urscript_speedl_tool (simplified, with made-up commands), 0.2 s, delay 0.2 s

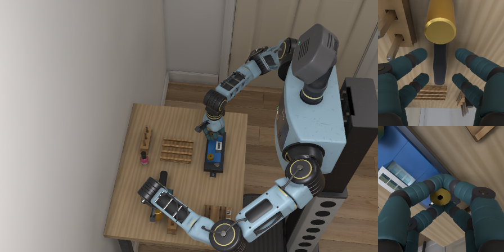R 98 1553 1022, 0 100 -1, -66 1 75, 0, tips 20 -1 128, 19 5 132, -19 7 132, -19 0 129. L -108 1532 737, 4 94 35, -100 1 9, 32, tips 19 24 131, 19 -24 131, -19 -24 131, -19 24 131. Base. Camera 1606, 0 82 57, 100 0 0

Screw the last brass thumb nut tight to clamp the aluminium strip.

right: speedl(in_tool([0.000, -0.003, -0.002, -0.02, 0.02, 1.92]), a=5)
right: rq_move(255)
right: set_thumb([0.000, 0.000, 0.000])
right: set_index([0.000, 0.000, 0.000])
right: set_middle([0.000, 0.000, 0.000])
right: set_ring([0.000, 0.000, 0.000])
left: speedl(in_tool([0.000, 0.000, 0.000, 0.00, 0.00, 0.00]), a=5)
left: rq_move(180)
left: set_thumb([0.000, 0.000, 0.000])
left: set_index([0.000, 0.000, 0.000])
left: set_middle([0.000, 0.000, 0.000])
left: set_ring([0.000, 0.000, 0.000])
set_base([0.000, 0.000, 0.00])
